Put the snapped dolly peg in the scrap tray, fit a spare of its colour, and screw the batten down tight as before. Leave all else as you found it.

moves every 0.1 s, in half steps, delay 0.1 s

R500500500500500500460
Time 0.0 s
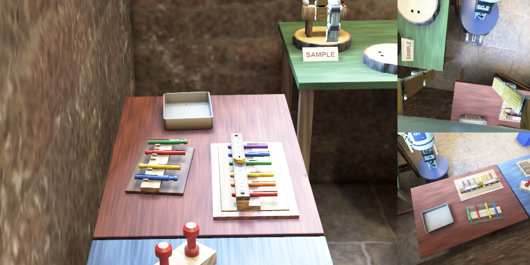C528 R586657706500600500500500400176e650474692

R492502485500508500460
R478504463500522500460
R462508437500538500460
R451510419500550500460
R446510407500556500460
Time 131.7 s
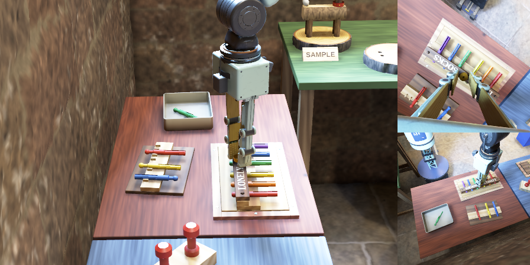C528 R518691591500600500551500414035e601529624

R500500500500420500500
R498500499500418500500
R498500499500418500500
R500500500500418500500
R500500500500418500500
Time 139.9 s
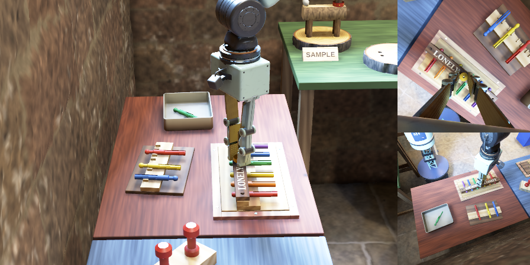C528 R518691591500600500447500585026e601530624

R500496500500498500510
R500496500500492500509
R500496500500464500500
R502498501500434500500
R502502501500420500500
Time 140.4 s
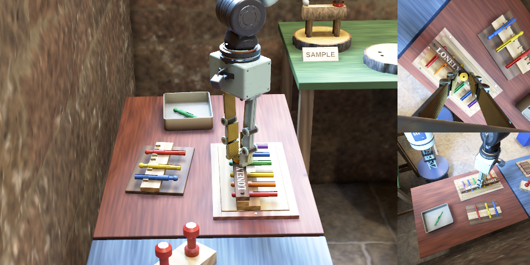C528 R518691591500600500427500568035e601529624

R500500500500418500500
R500500500500418500500
R500500500500416500500
R500500500500418500500
R500500500500418500500
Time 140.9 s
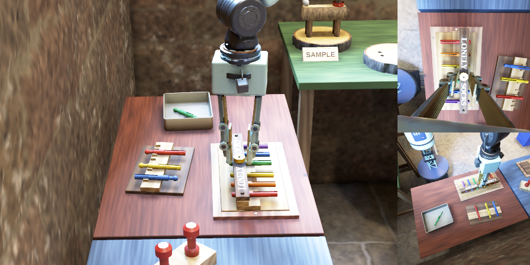C528 R518691591500600500400500505035e601529624

R500500500500418500500
R500500500500418500500
R500500500500418500500
R500500500500420500500
R500500500500418500500
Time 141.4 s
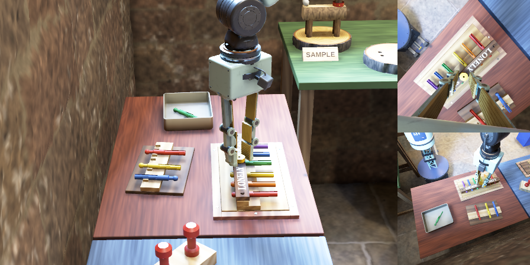C528 R518691591500600500429500429035e601529624

R500500500500418500500
R499500502500418500500
R499500502500418500500
R500500500500418500500
R501500498500418500500
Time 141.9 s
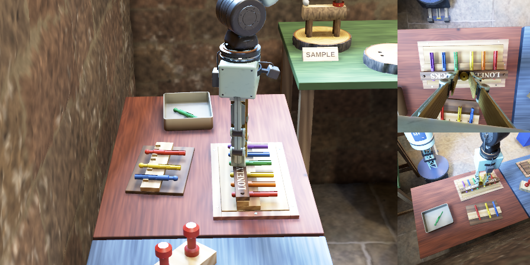C528 R518691591500600500499500400035e601529624

R500500500500418500500
R500500500500418500500
R500500500500418500500
R500500500500420500500
R500500500500420500500
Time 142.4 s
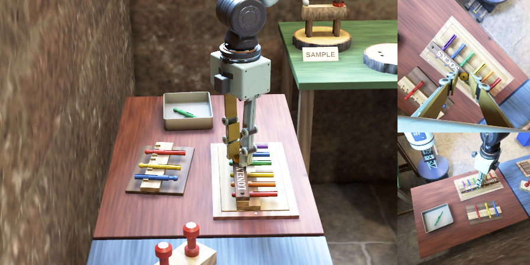C528 R518691591500600500563500423035e601529624

R500500500500418500500
R500500500500418500500
R500500500500418500500
R500500500500418500500
R500500500499418502500
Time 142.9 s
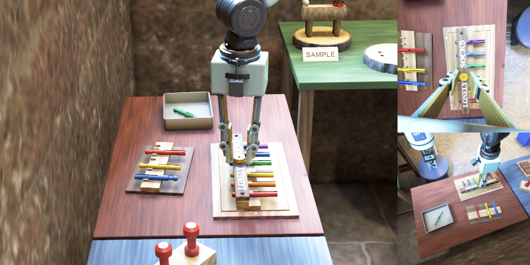C528 R518691591500600500599500488035e601529624

R500500500499418502500
R500500500500418500500
R500500500500418500500
R500500500500418500500
R500498500500418500500
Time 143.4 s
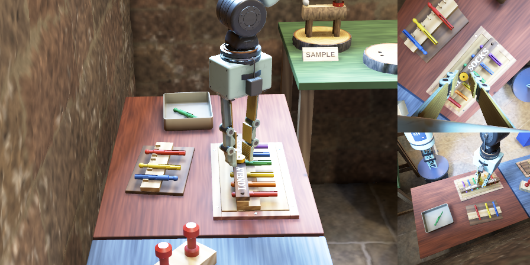C528 R518691591500600500579500561035e601529624

R500500500500418500500
R500500500500418500500
R500500500500420500500
R500500500500420500500
R500500500500418500500
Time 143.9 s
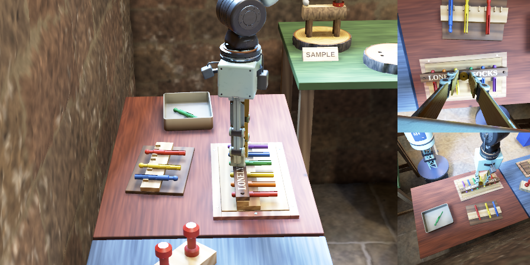C528 R518691591500600500515500599035e601529624

R500500500500440500500
R500500500500472500500
hold
hold
hold
hold
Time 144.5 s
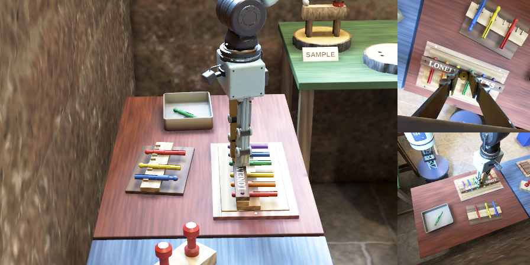C528 R518691591500600500479500598035e601529624

R498502499
hold
R500502500
hold
hold
R500500500500500500483
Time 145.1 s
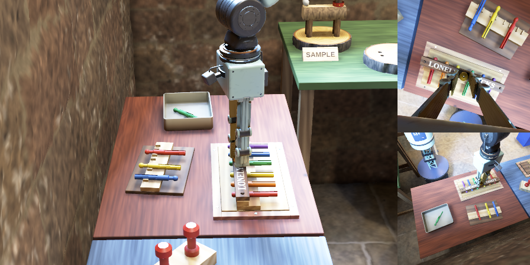C528 R518691591500600500479500598035e601529624

R500500500500502500500
R500500500500508500500
R500500500500532500500
R500500500500556500500
R500500500500566500500
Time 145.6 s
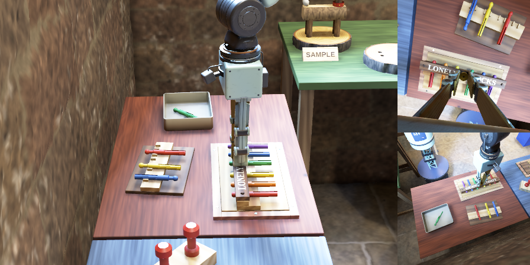C528 R518691591500600500495500600026e601529624

R500500500500570500500
R500500500500570500500
R500500500500566500500
R500500500500476500500
hold
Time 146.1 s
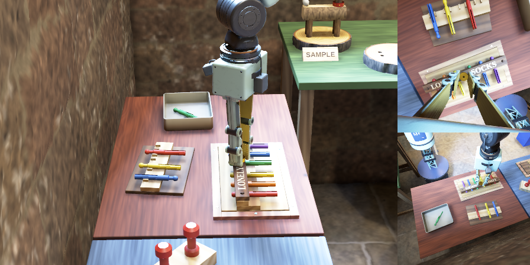C528 R518691591500600500549500587026e601529624

hold
hold
hold
R500500500500526500500
R500500500500550500500
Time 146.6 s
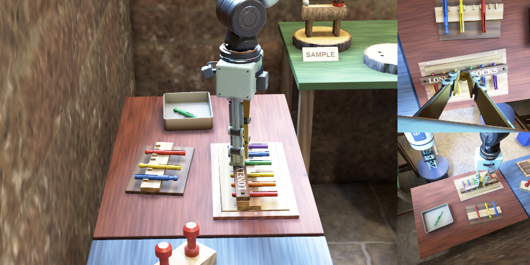C528 R518691591500600500531500595026e601529624

R500500500500540500500
hold
hold
R500500500500504500534
hold
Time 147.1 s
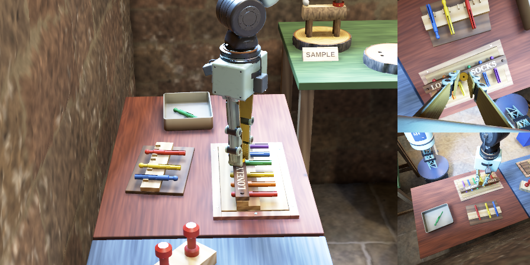C528 R518691591500600500550500587026e601529624

hold
hold
hold
hold
R500496500
R500478500
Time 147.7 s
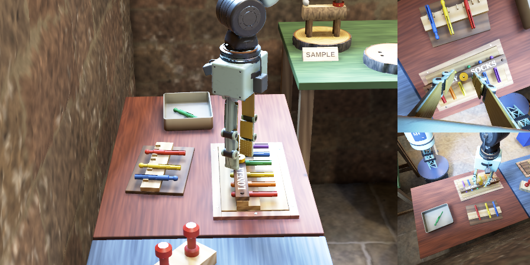C528 R518691591500600500551500586060e601529624

R501456498
R509432499
R519420500
R537414502
R552422502
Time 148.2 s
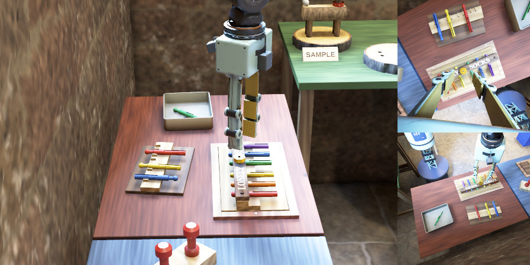C528 R521675591499600499551501586060e607520626

R551440500
R540458500
R521480501
hold
R501504498
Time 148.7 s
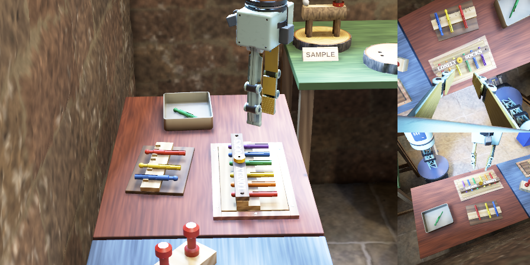C528 R531663591499600499551501586060e618507628

hold
hold
hold
hold
hold
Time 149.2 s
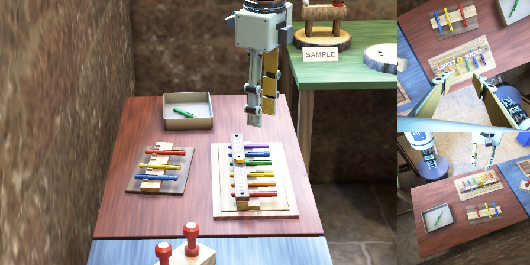C528 R531664591500600500551500586060e617508628

hold
hold
hold
hold
hold
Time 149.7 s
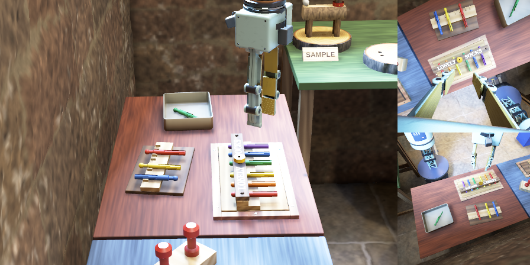C528 R531664591500600500551500586060e617508628

done
